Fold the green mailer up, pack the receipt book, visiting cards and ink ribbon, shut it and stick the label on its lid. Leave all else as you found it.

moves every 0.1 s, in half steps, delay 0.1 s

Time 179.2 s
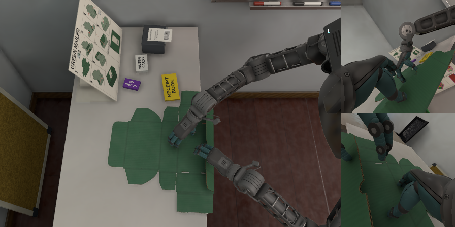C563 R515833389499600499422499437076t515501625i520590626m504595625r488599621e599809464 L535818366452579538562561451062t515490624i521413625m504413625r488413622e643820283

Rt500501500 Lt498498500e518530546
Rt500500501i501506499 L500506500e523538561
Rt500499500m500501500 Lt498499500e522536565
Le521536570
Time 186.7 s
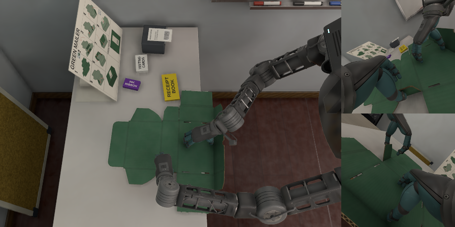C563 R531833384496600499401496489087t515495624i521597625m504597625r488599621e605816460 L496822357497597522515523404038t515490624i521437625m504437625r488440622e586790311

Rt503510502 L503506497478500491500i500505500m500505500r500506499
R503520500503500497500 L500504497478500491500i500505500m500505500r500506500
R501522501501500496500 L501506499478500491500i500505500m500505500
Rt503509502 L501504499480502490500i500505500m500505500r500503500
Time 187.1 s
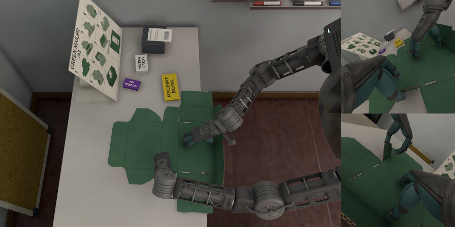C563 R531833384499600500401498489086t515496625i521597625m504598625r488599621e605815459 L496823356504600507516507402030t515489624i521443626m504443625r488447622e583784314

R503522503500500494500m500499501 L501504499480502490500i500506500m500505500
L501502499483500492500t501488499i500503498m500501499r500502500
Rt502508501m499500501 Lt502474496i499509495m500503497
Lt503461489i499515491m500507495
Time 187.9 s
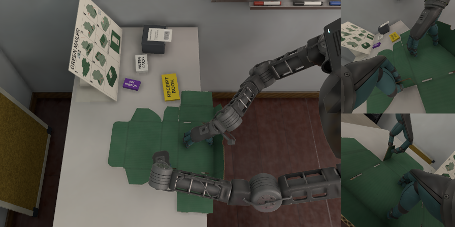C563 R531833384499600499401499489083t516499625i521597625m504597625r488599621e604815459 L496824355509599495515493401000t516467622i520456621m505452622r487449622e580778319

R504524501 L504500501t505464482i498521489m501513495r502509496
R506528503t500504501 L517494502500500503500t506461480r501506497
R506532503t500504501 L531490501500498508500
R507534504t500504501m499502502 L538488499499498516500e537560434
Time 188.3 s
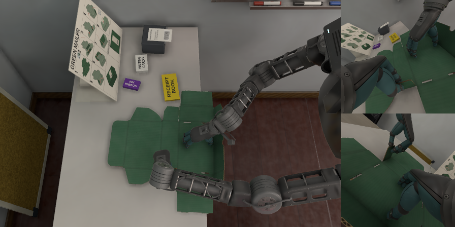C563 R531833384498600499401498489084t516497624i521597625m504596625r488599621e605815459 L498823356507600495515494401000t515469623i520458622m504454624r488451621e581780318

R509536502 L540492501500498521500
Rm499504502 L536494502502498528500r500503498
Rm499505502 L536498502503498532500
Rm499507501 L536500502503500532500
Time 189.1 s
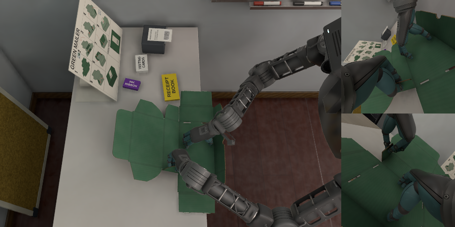C563 R530834383498600499401498489085t514495624i521597625m504594625r488599621e605816459 L506820356465594496516502401000t515469623i520458623m504454624r487451621e599801296

Rm499511502 L536512502505498534500
Rm499512502 L536516502503498535500
L536518502502500528500
Rt503508501m500513501 L536520502502500510500t508461480i497521487m502512493r500502500
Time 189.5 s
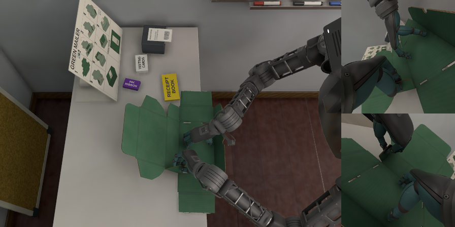C563 R531833383498600499401498489084t514496625i521597625m504594625r488599621e605816459 L511820356443582497516508402000t515469623i520458623m504454624r488451621e611808288

Rm500514501 L534522504501500490500
L533526502499500475500
Rm499515500 L531530504498500466500
L529536507498500463500t510462480i497522486
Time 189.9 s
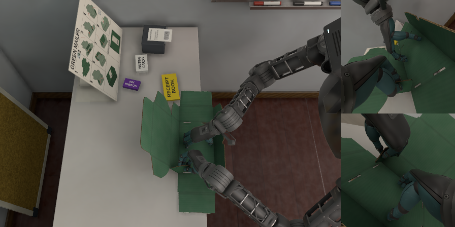C563 R531833383498600499401498489084t514496625i521597625m504595625r488599621e605816459 L516822356448585497516506401000t513468622i520457623m504455624r488451621e614809286

R506536505m499516500 L526538510500500467500
L517530508500500479500i497523485r501505498
Rm500516500
Rt504506500m499517500
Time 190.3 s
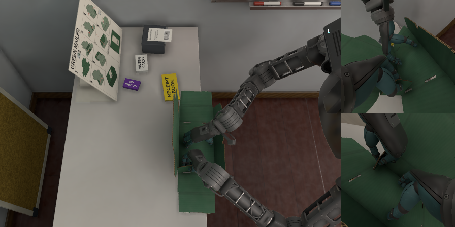C563 R531833383498600499401498489084t514497625i521597625m504595625r488599621e605816459 L520826358462592497517504401000t515468622i520457623m504456623r488454620e611808288

hold
Rm499517500 Lt509462480i497525484m501509495
Rt504505501m499517500 L504514501
Rm499518499 L503518500
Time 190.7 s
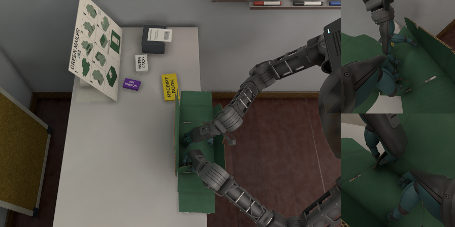C563 R531833383498600499401498489084t515497624i521597625m504596625r488599621e605816459 L520826358462593497516504401000t515468622i520457623m504456623r488455620e611808288

hold
L504518498
Rt503506502m499506500 L504518498t509462480i497526483r499500500
Rm500503501
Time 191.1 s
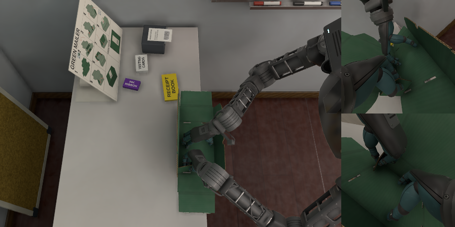C563 R531834384499600499401499489091t515496624i521597625m504608624r488599621e604815459 L520827358462593497516504401000t516468622i520456623m504456623r488456620e611808289

Rm500499501
Rm500497501
Ri500501500m500494502
R509524505m500492502 L501516499
R509494516501500499500m500490502 L501518499
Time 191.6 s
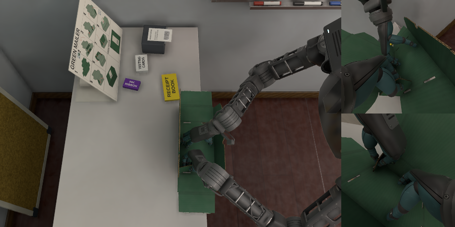C563 R530834384499600499401499489092t515496625i521597625m504608624r488599621e604815459 L520827358462593497516504401000t516468622i520456623m504457623r487455620e611808289

R509468538500498506500t502507501m500488502 L503520497i497526482r501503499
R504464573497494516500t500503500m500489501
R497476602496492523500t498497499m500497499e540502605 L499518499
R501492616496492526500t497494499m500500499e555500622 L500520500
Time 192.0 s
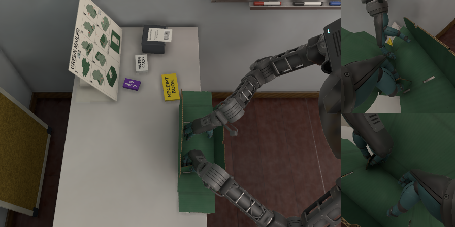C563 R531829393493600498401492487080t518502625i521598625m504596626r488599621e606816465 L520828358462593497516504401000t516468622i520456623m504457623r488456620e611808289

R502494617497490527500
R501496616497490527500 L500522497
R500496602497492524500
R501498562498496514500
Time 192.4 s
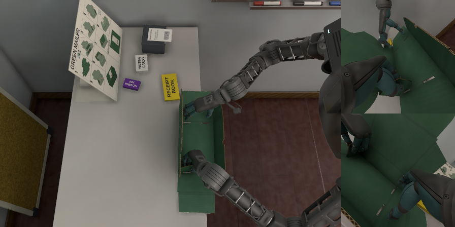C563 R530827416474596495405473481086t515496625i521598625m504597625r488599621e619815490 L520828358462593497516504401000t516468622i520457623m504457623r488457620e611808289

Lt504463481i497521487m501509495
hold
R501502499500500500500
R501502501
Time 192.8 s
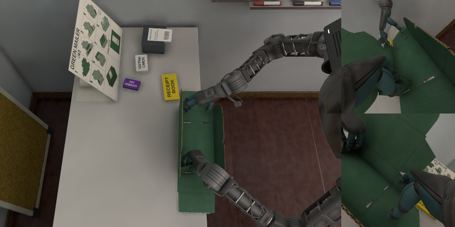C563 R530826421470595494407469480086t515496625i521598625m504597625r488599621e624813497 L520828358462593497516504401000t516468622i521456623m504456623r488456620e611808289

hold
Re508512488
R501500499e519530469
Re527544452
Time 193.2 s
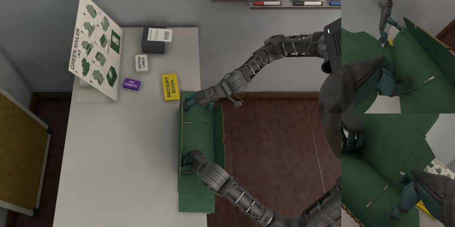C563 R530827421470595494407469480086t515496625i521598625m504597625r488599621e625814496 L520828358462593497516504401000t516468622i521456623m504457623r488456620e611808289

Re531548444
Re529546440
Re524534452
hold
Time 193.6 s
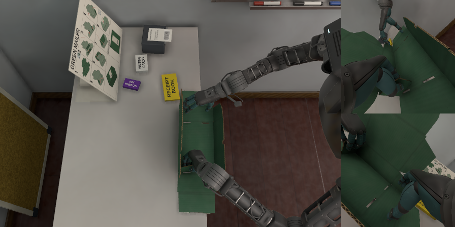C563 R530827421470595493407469480086t515496625i521598625m504597625r488599621e630822486 L520828358462593497516504401000t515468622i521456623m504456623r488456620e611808289

hold
hold
hold
R498500541500494500500
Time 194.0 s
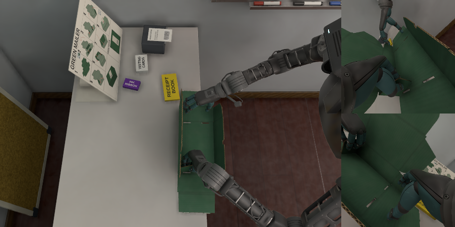C563 R530827421470595494407469480086t515496625i521598625m504597625r488599621e632824483 L520828358462593497516504401000t515468622i521456623m504456623r488456620e611808289

R495502581500490500500
R486502594500490500500
R473502572500492500500
R456502541
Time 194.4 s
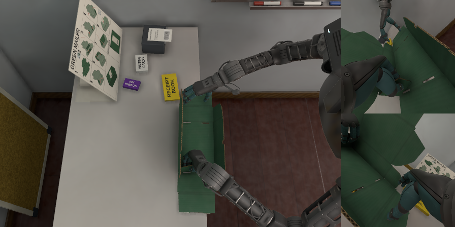C563 R528827435470595492408469475086t515496625i521598625m504597625r488599621e635821492 L520828358462593497517504401000t515468622i521456623m504456623r488456620e611808288

R446502516500498500500
R457502483
R477502463
R506502463500498500500
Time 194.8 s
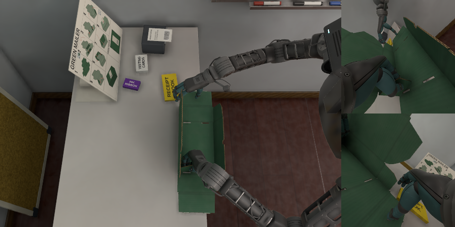C563 R519827436470595491409469473086t515496625i521598625m504597625r488599621e629818493 L520828358462593497516504401000t515468622i521456623m504456623r488456620e611808289

R527502476500494500500
R545502486500490500500
R550502486500488500500
R548502479500488500500i500499500
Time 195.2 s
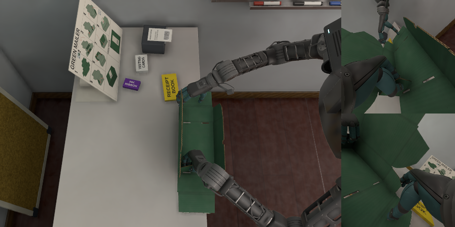C563 R524827431471595490410469469086t515496625i521598625m504597625r488599621e630819492 L520828358462593497516504401000t515468622i521456623m504456623r488456620e611808289

R542500471500490500500
R536500463500492500500
R529500456500494500500
R518500449i501499501
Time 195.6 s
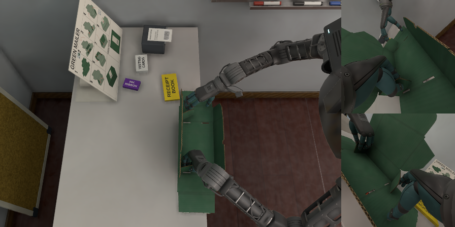C563 R532827425471595488412469463086t515496625i520598625m504597625r488599621e634820493 L520828358462593497516504401000t515468622i521456623m504456623r488456620e611808289

R511500448
R506500463
hold
Ri504503499
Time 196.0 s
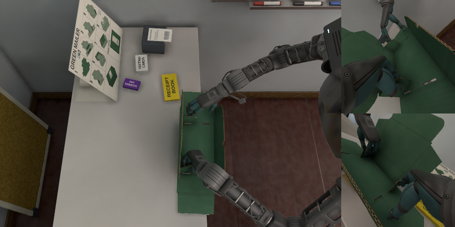C563 R534827418471595488412469464084t515496625i518594626m504597625r488599621e633822488 L520828358462592497517504401000t516468622i521456623m504457623r488457619e611808289

Ri504504499
Ri505504499
R505480497497494503500t500491498i506515497m500509500r500506500 L504522498
R511442502494490510500i506516497 L504524498
R523414504491486519500i507516496r500506500 L506528500
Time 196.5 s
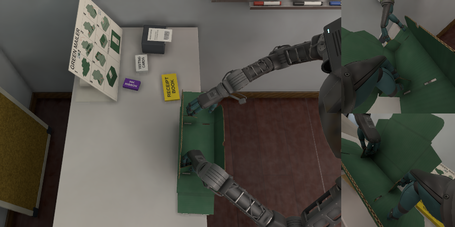C563 R534826418471595487413468463088t515494624i518596626m504599625r488600621e633822488 L520828358462592497517504401000t516468622i521456623m505457623r488457619e611808289

R534412504489486525500i508513496r500504500 L506530500
R554438503487486526500i501501500
R579470498486488528500i497497501
R583502494485488526500i496495502
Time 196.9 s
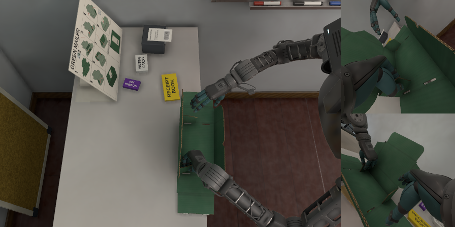C563 R540810418458588477422452459096t515488623i525611622m504606625r488607621e638820495 L520828358462592497517504401000t515468622i521456623m504457623r488457619e612808289

R562528494486490525500
R525546499488494519500
R495554503491496513500
R473546503496496507500
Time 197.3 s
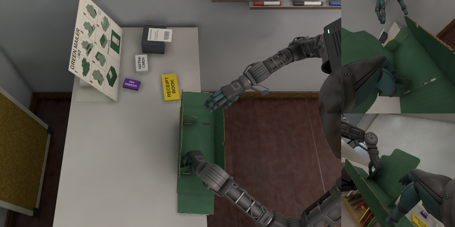C563 R551813416446577467434436460096t515487623i521606624m504606625r488607621e658820499 L520828358462592497516504401000t515468622i521456623m504457623r488457619e611808289

R455526503499496501500
R446504497503494497500
R444492490504490496500
R448486480505486494500t500501501
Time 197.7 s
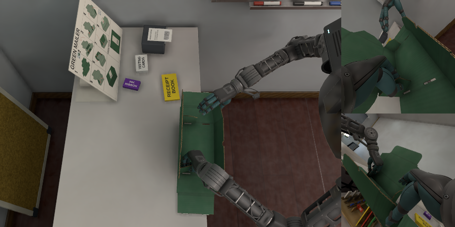C563 R543819416445575464437434459096t515487622i521606624m504606625r488607621e653819500 L520828358462592497517504401000t515468622i521456623m504457623r488457619e611808289

R453484472504486493500t499503501
R464484460504486493500
R475490450502488491500t499504501
R485494444504488487500t500504501
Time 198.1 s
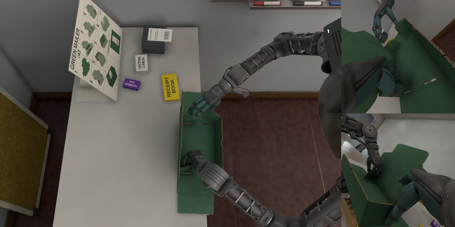C563 R533816410452579461439438451096t515486622i521606624m504606625r488607621e635814501 L520828358462592497517504401000t515468622i521456623m504457623r488457619e612808289

R494498441503488484500
R505504443503488481500
R515512444502488483500t501503501
R525516448501488484500t501502501
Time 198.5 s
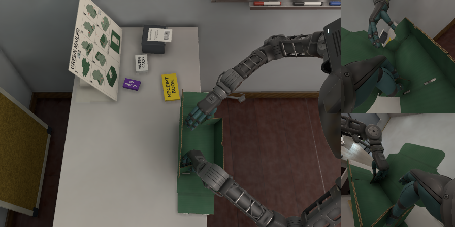C563 R531815399464584460437446444096t514488623i521606624m504606625r488607621e624814495 L520828358462592497517504401000t515468622i521456623m504457623r488457619e612808289

R534522456502492489500
R534520468501496493500
R520512483500498497500t502500500
hold
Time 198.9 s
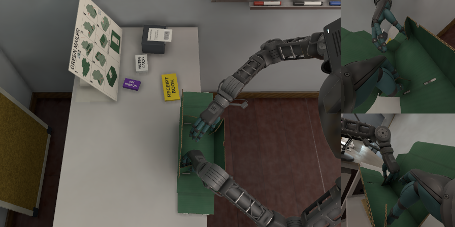C563 R537819389473587459437452440096t514490623i521606624m504606625r488607621e621815491 L520828358462592497517504401000t515468622i521456623m504457623r488457619e612808289

Rt502498499
Rt501497499
Rt501495498
Rt500494498
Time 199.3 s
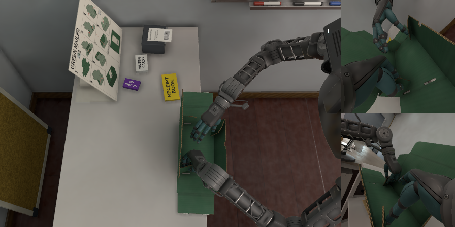C563 R537819389473587458437452440096t515489623i521606624m504606625r488607621e621815491 L520828358462592497517504401000t515468622i521456623m504457623r488457619e612808289

R506502503t500494498
R507504504
Rt501498499
R506502503
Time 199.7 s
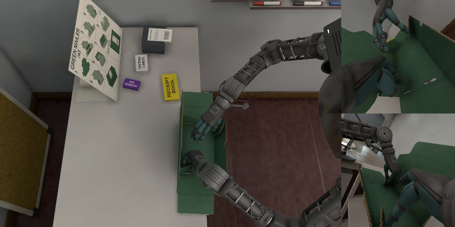C563 R538819389473587458437452440096t515484621i521606624m504606625r488607621e621815491 L520828358462592497517504401000t515468622i521456623m504457623r488457619e612808289

hold
Rt501500500
R504500501
R504470501
R504432504499502499500t501501500
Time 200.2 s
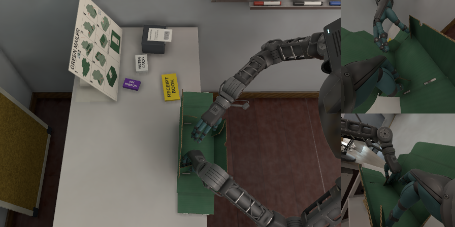C563 R538819389474587458437452440096t515483621i521606624m504606625r488607621e621815491 L520828358462592497517504401000t515468622i521456623m504457623r488457619e612808289

R508426518496506496500
R514452539491512492500
R523490561485520490500t500503502
R530516575482526487500t500503502
